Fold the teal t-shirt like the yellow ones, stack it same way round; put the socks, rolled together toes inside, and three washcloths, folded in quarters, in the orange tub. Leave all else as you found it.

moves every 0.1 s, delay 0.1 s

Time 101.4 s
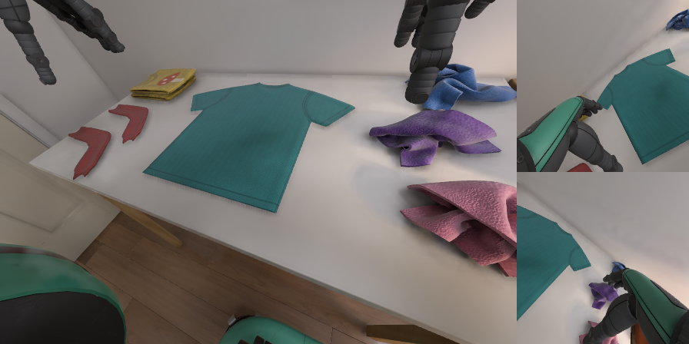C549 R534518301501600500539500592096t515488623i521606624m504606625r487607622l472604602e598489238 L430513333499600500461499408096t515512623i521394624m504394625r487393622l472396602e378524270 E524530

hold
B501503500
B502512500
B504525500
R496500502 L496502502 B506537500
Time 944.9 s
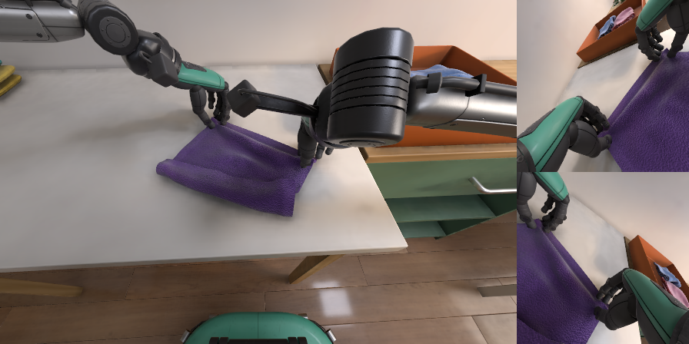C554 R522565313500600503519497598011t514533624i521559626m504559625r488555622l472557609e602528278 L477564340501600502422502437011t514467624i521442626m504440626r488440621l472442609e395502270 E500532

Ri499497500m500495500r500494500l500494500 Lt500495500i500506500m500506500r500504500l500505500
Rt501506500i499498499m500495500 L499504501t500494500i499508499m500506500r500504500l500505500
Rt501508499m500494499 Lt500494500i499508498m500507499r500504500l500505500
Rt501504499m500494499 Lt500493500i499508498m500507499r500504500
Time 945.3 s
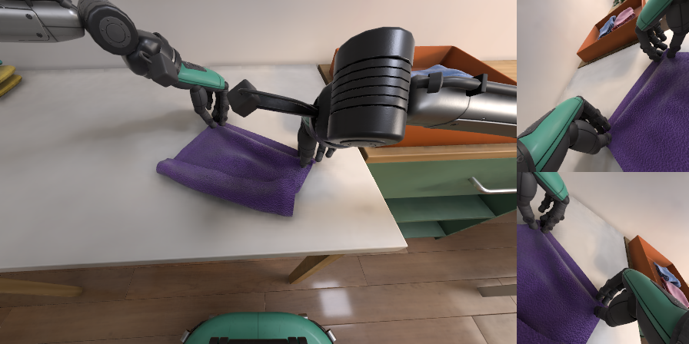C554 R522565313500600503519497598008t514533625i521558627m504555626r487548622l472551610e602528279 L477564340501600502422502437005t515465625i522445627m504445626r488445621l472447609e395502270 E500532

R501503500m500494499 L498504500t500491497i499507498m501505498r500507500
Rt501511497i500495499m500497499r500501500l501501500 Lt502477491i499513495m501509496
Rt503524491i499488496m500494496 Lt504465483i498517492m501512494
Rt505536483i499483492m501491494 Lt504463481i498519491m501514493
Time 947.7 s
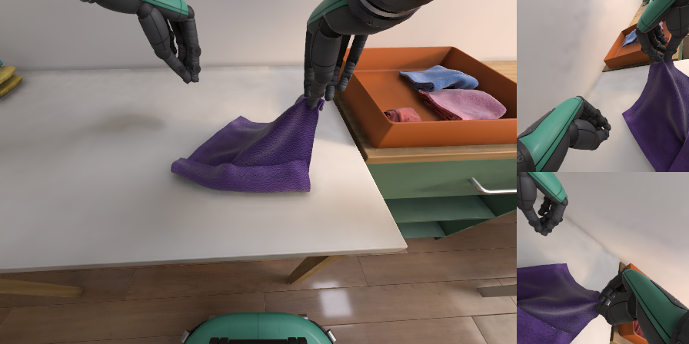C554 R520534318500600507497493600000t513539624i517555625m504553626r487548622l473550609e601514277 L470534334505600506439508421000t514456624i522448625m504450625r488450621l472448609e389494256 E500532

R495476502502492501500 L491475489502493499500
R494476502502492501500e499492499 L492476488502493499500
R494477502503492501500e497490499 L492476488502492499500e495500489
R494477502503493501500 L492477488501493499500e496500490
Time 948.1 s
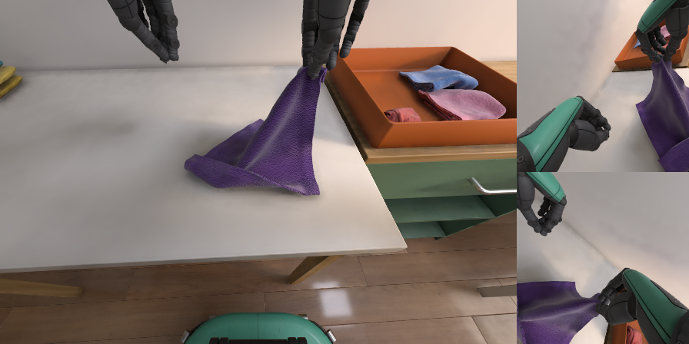C554 R517524319498599510485490598000t514539624i517556625m504553626r487548622l473550609e600511277 L466524329506599510449512415000t514457623i521448625m504450625r488450621l472448609e386492249 E500532

R494479501502493500500 L492479489501493499500
R494479501502493500500 L493479490502493500500
R495481500502494501500 L493481489502494500500
R495482499502494501500 L494482489501495499500
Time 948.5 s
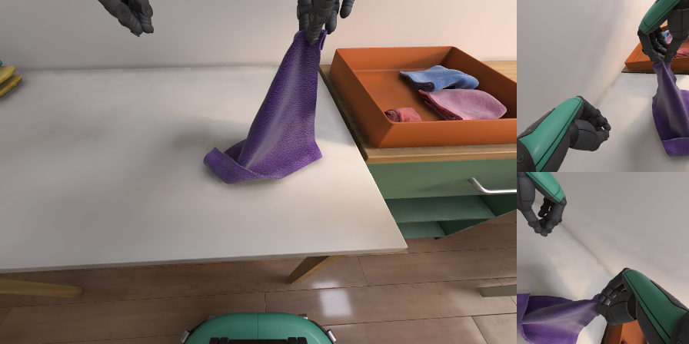C554 R515514320496599514474486596000t514539624i517556625m504553626r487548622l473550609e599508278 L463514324506599513459515410000t514457623i521448625m504450625r488450621l472448609e385491244 E500532

R495483499502495501500 L495483490501495499500
R496484500502495501500 L496484491502495500500t501499499i500502500
R496486499502496501500 L496486491502496500500
R497489499501496501500 L497489492501496500500
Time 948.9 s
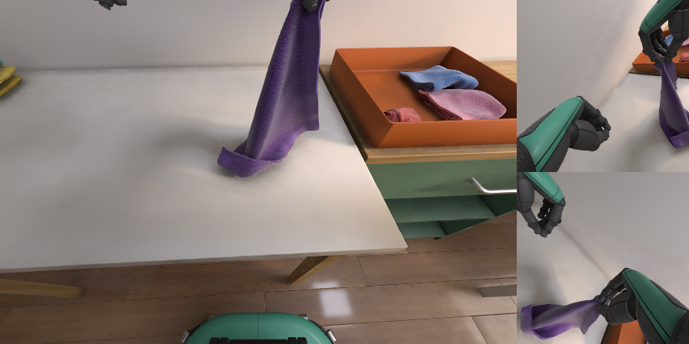C554 R513507320494599516467483593000t514539624i517556625m504553626r487548622l473550609e597506278 L460507320506598517466518408000t514457623i522448626m504450625r488450621l472448609e384491241 E500532

R498494499 L498494495
R500498500 Li500501499
hold
hold
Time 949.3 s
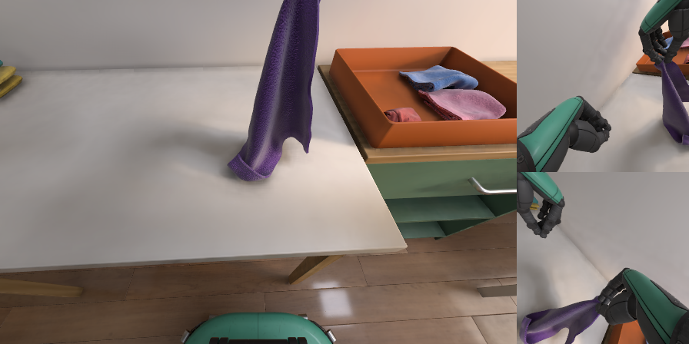C554 R512504320493598517464482591000t514539624i517556625m504553626r487548622l473550609e596505279 L459504318506598518469519407000t514458623i522449626m504450625r488450621l472448609e384490239 E500532

hold
hold
hold
hold
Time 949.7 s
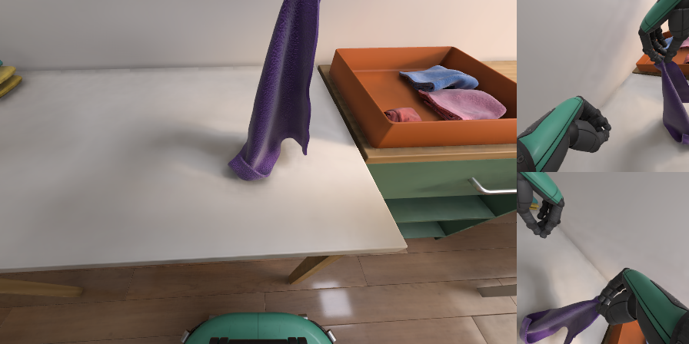C554 R512504320493598517464482591000t514539624i517556625m504553626r487548622l473550609e596505278 L459504318506598518469519407000t514457623i522449625m504450625r488450621l472448609e384490239 E500532

L500499500
hold
hold
Lt501498500
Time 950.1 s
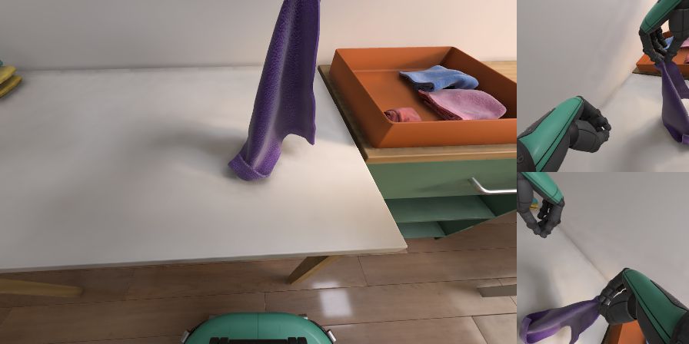C554 R512504320493598517464482591000t514539624i517556625m504553626r487548622l473550609e596505278 L459504318506598518469518407000t514457623i522449625m504450625r488450621l472448609e384490239 E500532

hold
hold
hold
hold
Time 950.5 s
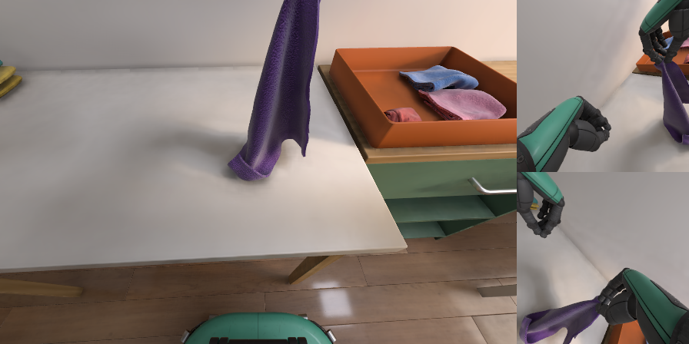C554 R512504320493598517464482591000t514539624i517556625m504553626r487548622l473550609e596505278 L459504318506598518469518407000t514457623i522448625m504450625r488450621l472448609e384490239 E500532

hold
hold
hold
hold
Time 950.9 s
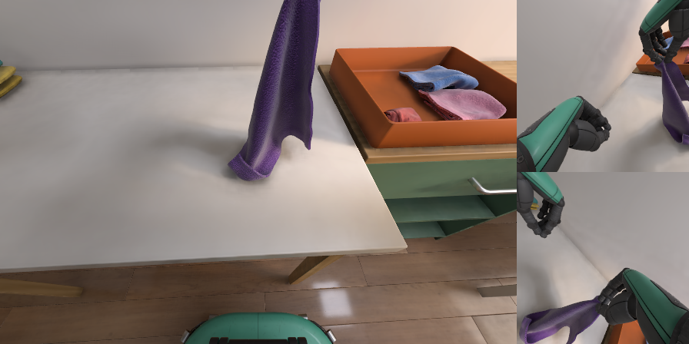C554 R512504320493598517464482591000t514539624i517556625m504553626r487548622l473550609e596505278 L459504318506598518469518407000t514457623i522448625m504450625r488450621l472448609e384490239 E500532

hold
hold
hold
hold
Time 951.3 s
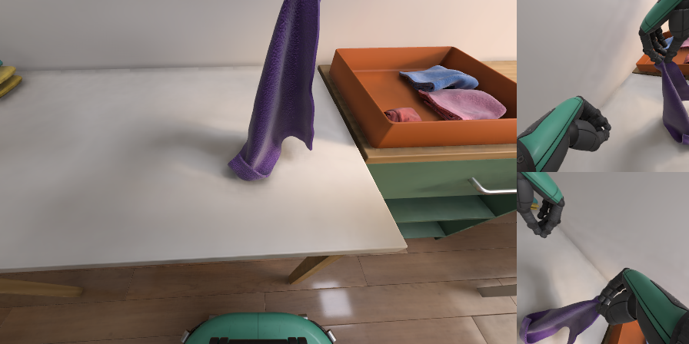C554 R512504320493598517464482591000t514539624i517556625m504553626r487548622l473550609e596505278 L459504318506598518469518407000t514457623i522448625m504450625r488450621l472448609e384490239 E500532

hold
hold
hold
hold
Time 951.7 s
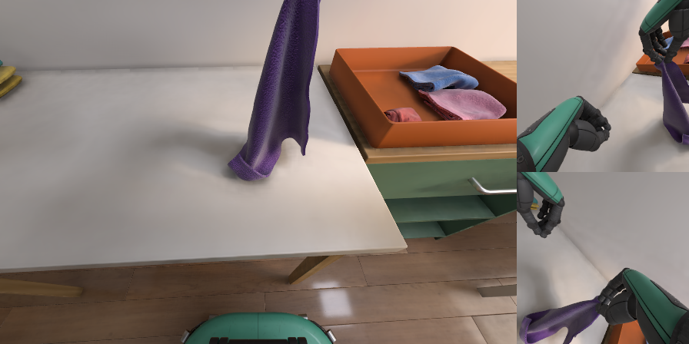C554 R512504320493598517464482591000t514539624i517556625m504553626r487548622l473550609e596505278 L459504318506598518469518407000t514457623i522448625m504450625r488450621l472448609e384490239 E500532

hold
hold
hold
hold
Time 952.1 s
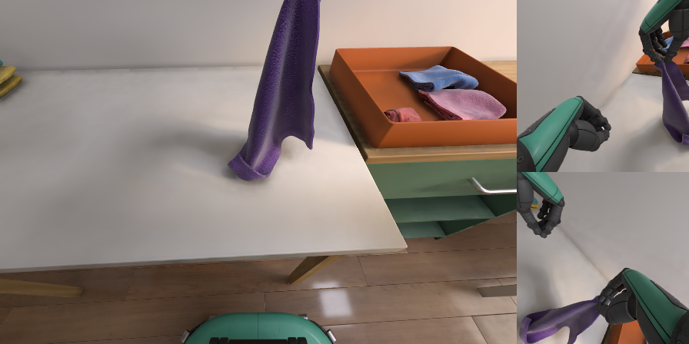C554 R512504320493598517464482591000t514539624i517556625m504553626r487548622l473550609e596505278 L459504318506598518469518407000t514457623i522448625m504450625r488450621l472448609e384490239 E500532

hold
hold
hold
hold
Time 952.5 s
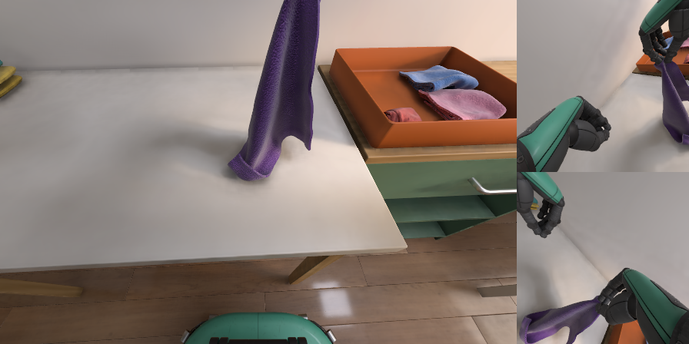C554 R512504320493598517464482591000t514539624i517556625m504553626r487548622l473550609e596505278 L459504318506598518469518407000t514457623i522448625m504450625r488450621l472448609e384490239 E500532

hold
hold
hold
hold
R500496501501497500500 L497501500501503499500i500501500r500499500l500499500
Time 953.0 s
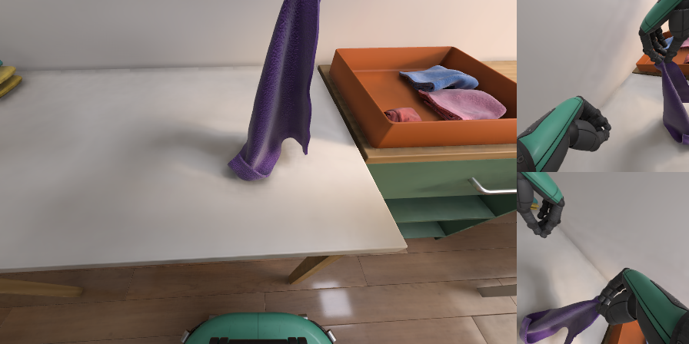C554 R512504320493598517464482591000t514539624i517556625m504553626r487548622l473550609e596505278 L459504318506598518469518407000t514457623i522448625m504450625r488450621l472448609e384490239 E500532

R500493503501493500500 L494503501502506499500t500508501i501492502m500492501r499490501l499491501
R499491504500490500500 L491504502502508499500t500522502i500482502m499475503r500483501l499481502
R499490504500489500500 L490505503502509498500t500526501i500477500m500476500r500474501l500477501
R499490504501488500500 L489505503503510498500t500522500i499482500r501483500
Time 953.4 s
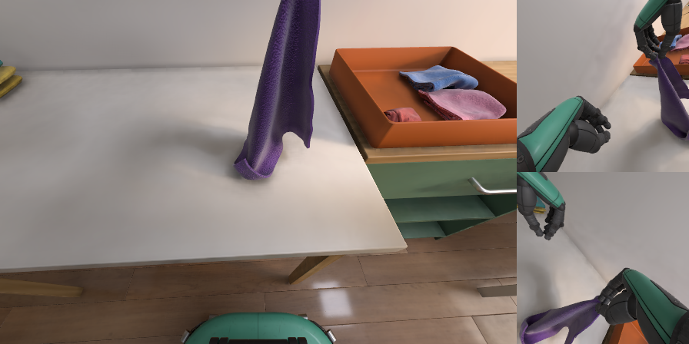C554 R512502321491598517456481588000t514539624i517556625m504553626r487548622l473550609e597506279 L457505319508598519462521410008t514464624i523441627m504441627r487441622l471439610e381494239 E500532

R499489504501486500500 L489506503503511498500i499487498m501490498l501488498
R499488505500485501500e499501501 L489506503503511498500r500495499
R499488506500485501500 L489507504503512498500l501496499
R499489505501485501500 L490508504504513498500t501500500i499499500
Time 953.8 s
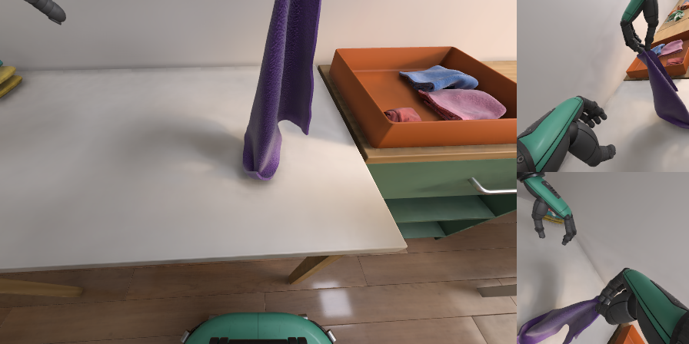C554 R511497323488598515440481577000t514539624i516556625m504553626r487548622l473550609e596507279 L453508320514597521449526418049t514486624i522421626m504422625r488423622l472420609e378502237 E500532

R498490505501484500500 L491508505504513498500
R498489506501483500500 L493508505503512497500
R499490506500483501500 L494509505503511497500
R499491506500483501500 L495509506503511496500
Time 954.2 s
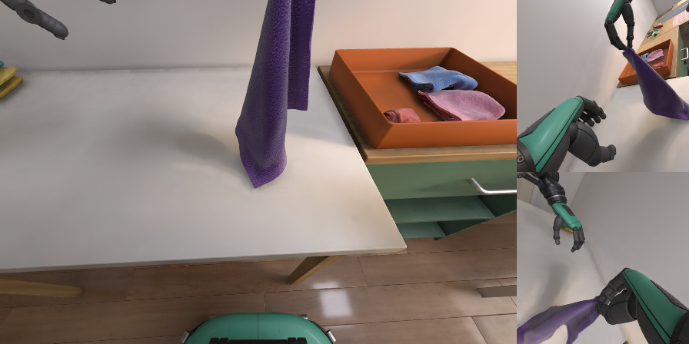C553 R510493325484598513423479561000t515539624i516556625m504553626r487548622l473550609e593508281 L450511322522595522435531430050t515486624i521420626m504420625r488421622l473418609e375509236 E500532

R498491505500483500500 L496510506503510496500
R498491505500484500500 L495510506503510496500
R498491505500484500500 L495510505503510496500
R498492505500484500500 L497509505503509496500
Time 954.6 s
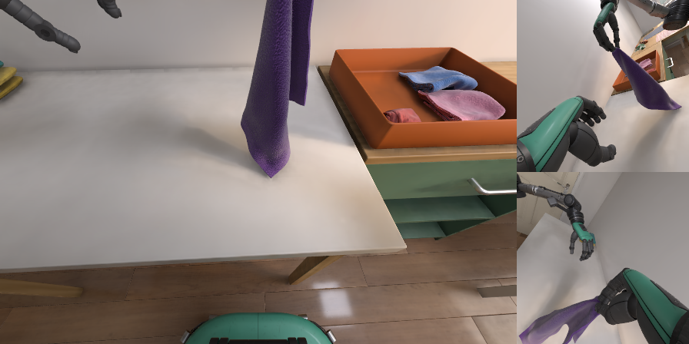C553 R510489328481598509411479540000t515539624i516556625m504552626r487548622l473550609e588508285 L448516325531592522427538443050t515486624i521420626m504420625r488421622l473418609e375513236 E500532

R498492504500485500500 L498509506503509496500
R498494504500486500500 L497509506503509497500
R498495504500486500500 L497509505502508497500
R499495503500487500500 L498509504502508497500
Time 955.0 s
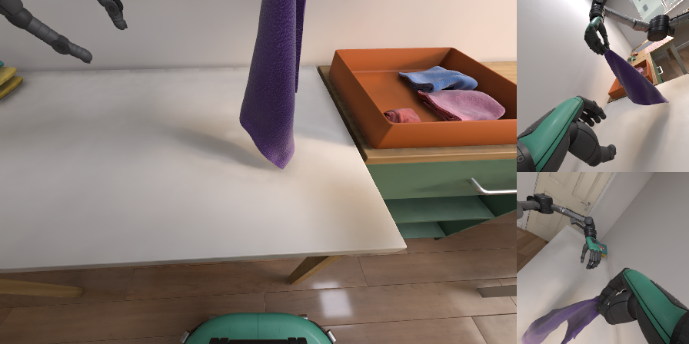C553 R509486330480598504404479518000t516539624i516556625m504552626r487548622l473550609e580506287 L447520328539590521422545456050t515486624i521420626m504420625r488421622l473418609e374514237 E500532

R499495503500489500500 L499508504502507497500
R498496503500491499500 L499507504502506497500
R498497502500492499500 L499505504502505498500
R499498501500495500500 L500503502501503499500
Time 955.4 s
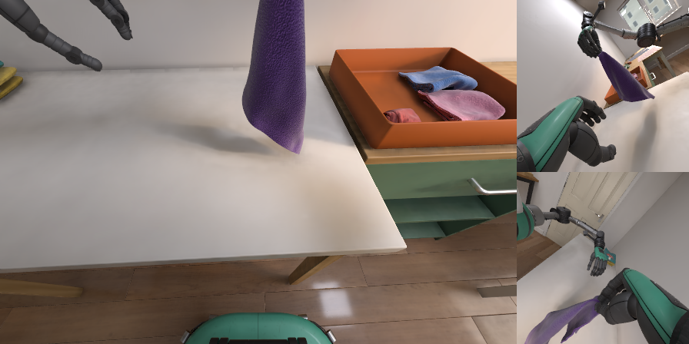C553 R508484331479598500402479502000t516540624i516556625m504552626r487548622l473550609e573503288 L447523329546587519420549466050t515486624i521420626m504420625r488421622l473418609e375514239 E500532

hold
hold
hold
R500500499
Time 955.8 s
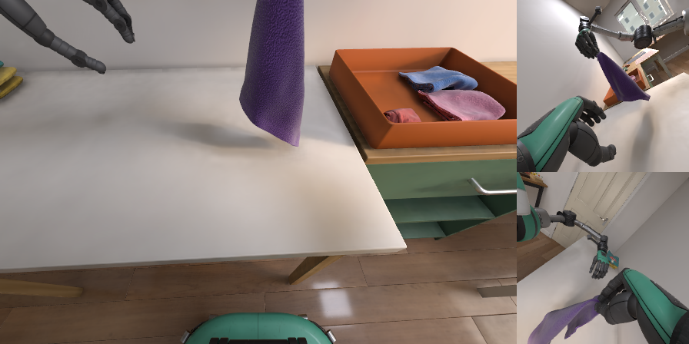C553 R508484332479598500402479497000t516540624i516556625m504552626r487548622l473550609e571502288 L447524330547586519420550468050t515486624i521420626m504420625r488421622l473418609e375514240 E500532

hold
hold
hold
hold
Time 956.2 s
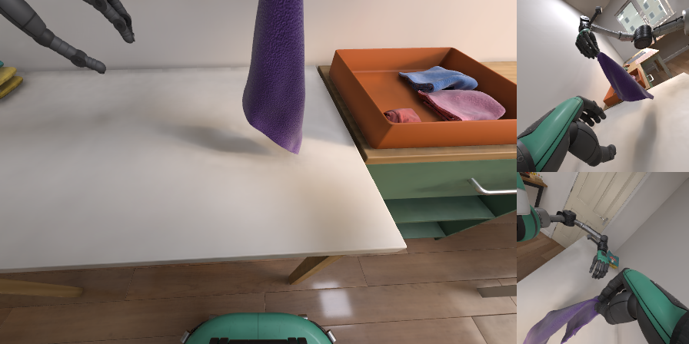C553 R508484332479598500402479497000t516540624i516556625m504552626r487548622l473550609e572502289 L447524330547586519420550468050t515486624i521420626m504420625r488421622l473418609e375514240 E500532

hold
hold
hold
hold
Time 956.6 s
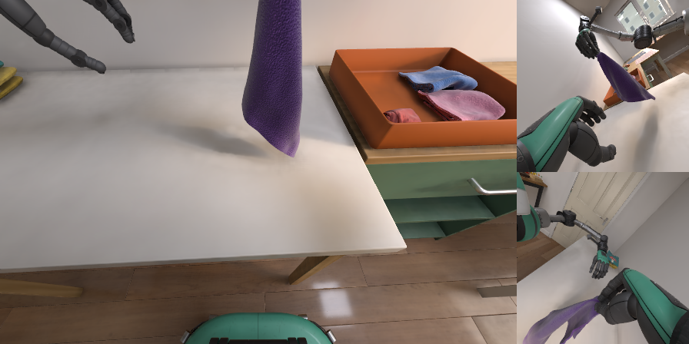C553 R508484332479598500402479497000t516540624i516556625m504552626r487548622l473550609e572502289 L447524330547586519420550468050t515486624i521420626m504420625r488421622l473418609e375514240 E500532

hold
hold
hold
hold
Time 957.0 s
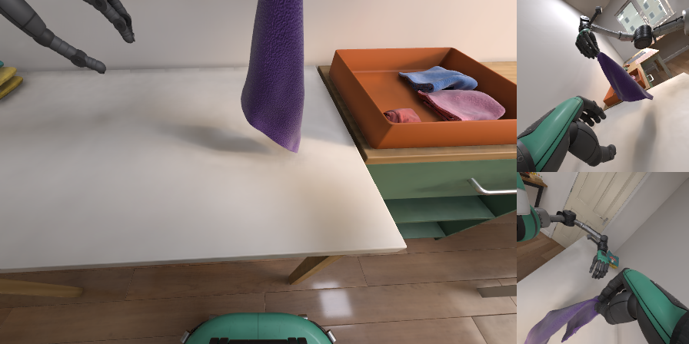C553 R508484332479598500402479497000t516540624i516556625m504552626r487548622l473550609e572502289 L447524330547586519420550468050t515486624i521420626m504420625r488421622l473418609e375514240 E500532

hold
hold
hold
hold
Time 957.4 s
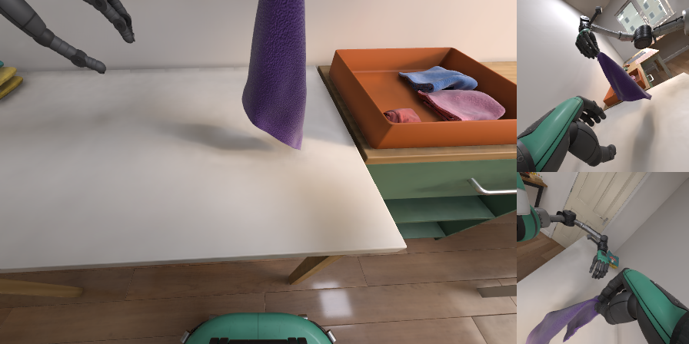C553 R508484332479598500402479497000t516540624i516556625m504552626r487548622l473550609e572502289 L447524330547586519420550468050t515486624i521420626m504420625r488421622l473418609e375514240 E500532

hold
hold
hold
hold
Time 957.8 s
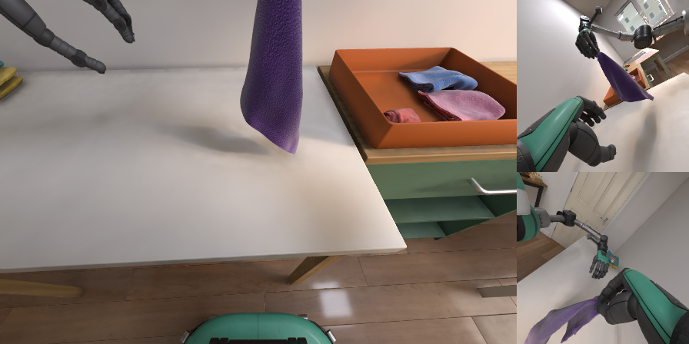C553 R508484332479598500402479497000t516540624i516556625m504552626r487548622l473550609e572502289 L447524330547586519420550468050t515486624i521420626m504420625r488421622l473418609e375514240 E500532

hold
hold
hold
hold
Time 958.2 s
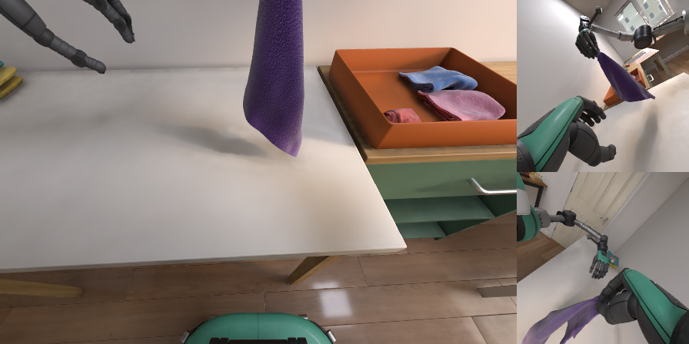C553 R508484332480598500402479497000t516540624i516556625m504552626r487548622l473550609e572502289 L447524330547586519420550468050t515486624i521420626m504420625r488421622l473418609e375514240 E500532

hold
hold
hold
hold
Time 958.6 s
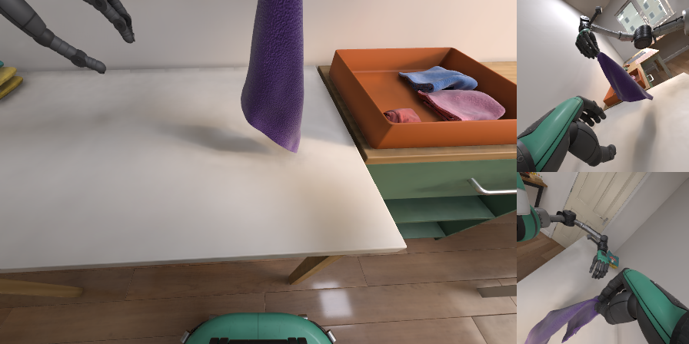C553 R508484332479598500402479497000t516540624i516556625m504552626r487548622l473550609e572502289 L447524330547586519420550468050t515486624i521420626m504420625r488421622l473418609e375514240 E500532

hold
hold
hold
hold
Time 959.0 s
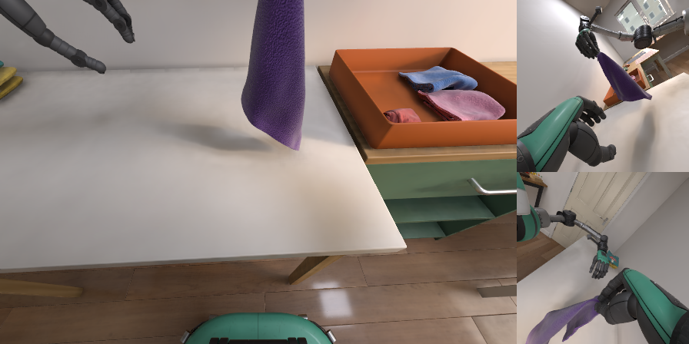C553 R508484332479598500402479497000t516540624i516556625m504552626r487548622l473550609e572502289 L447524330547586519420550468050t515486624i521420626m504420625r488421622l473418609e375514240 E500532

hold
hold
hold
hold
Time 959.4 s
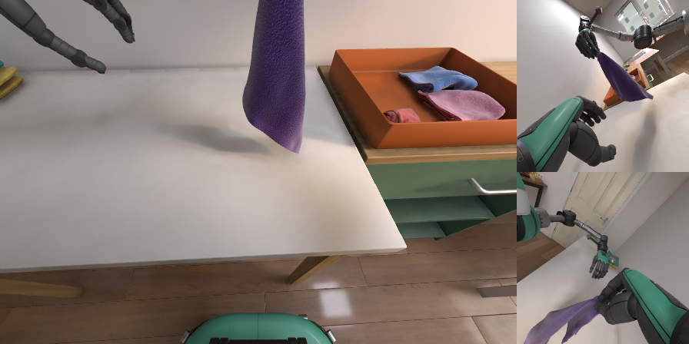C553 R508484332479598500402479497000t516540624i516556625m504552626r487548622l473550609e572502289 L447524330547586519420550468050t515486624i521420626m504420625r488421622l473418609e375514240 E500532

hold
hold
hold
hold
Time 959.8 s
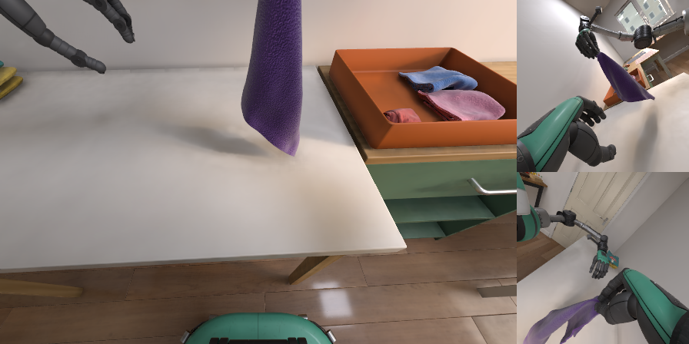C553 R508484332479598500402479497000t516540624i516556625m504552626r487548622l473550609e572502289 L447524330547586519420550468050t515486624i521420626m504420625r488421622l473418609e375514240 E500532

hold
hold
hold
hold
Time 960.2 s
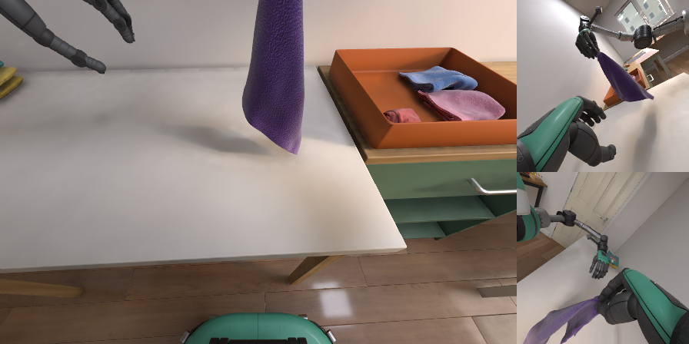C553 R508484332479598500402479497000t516540624i516556625m504552626r487548622l473550609e572502289 L447524330547586519420550468050t515486624i521420626m504420625r488421622l473418609e375514240 E500532

hold
hold
hold
hold
